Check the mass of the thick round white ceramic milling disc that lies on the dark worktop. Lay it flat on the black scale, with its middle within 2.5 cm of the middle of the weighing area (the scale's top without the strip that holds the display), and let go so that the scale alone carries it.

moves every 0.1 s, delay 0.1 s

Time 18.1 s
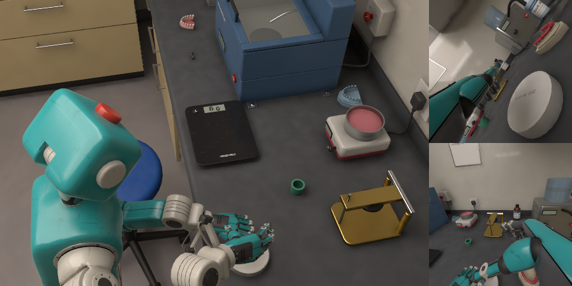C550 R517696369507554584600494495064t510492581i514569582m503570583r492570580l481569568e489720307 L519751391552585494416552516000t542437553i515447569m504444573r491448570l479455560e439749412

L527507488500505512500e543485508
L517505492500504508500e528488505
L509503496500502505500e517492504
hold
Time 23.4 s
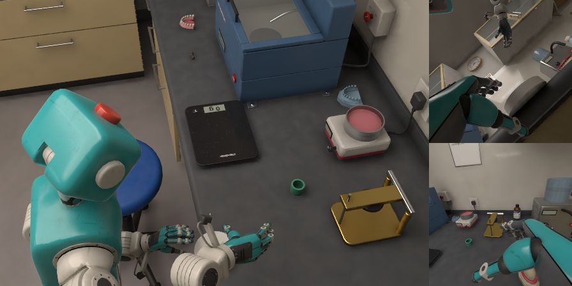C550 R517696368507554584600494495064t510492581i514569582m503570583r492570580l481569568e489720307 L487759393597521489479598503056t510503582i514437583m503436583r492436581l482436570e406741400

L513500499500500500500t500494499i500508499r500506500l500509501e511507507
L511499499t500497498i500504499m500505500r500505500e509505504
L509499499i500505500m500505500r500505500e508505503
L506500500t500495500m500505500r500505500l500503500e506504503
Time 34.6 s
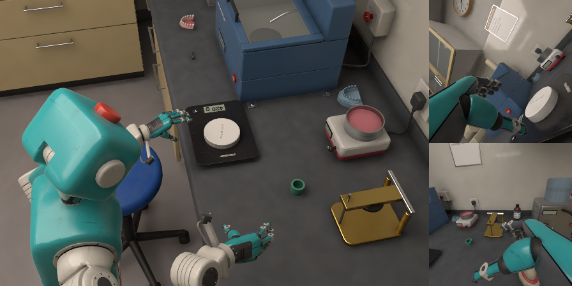C550 R517696369507554584600494495064t510492581i514569582m503570583r492570580l481569568e489720307 L482736464571561535445579472061t510505582i514434583m503434583r492433580l481434569e402737422

done
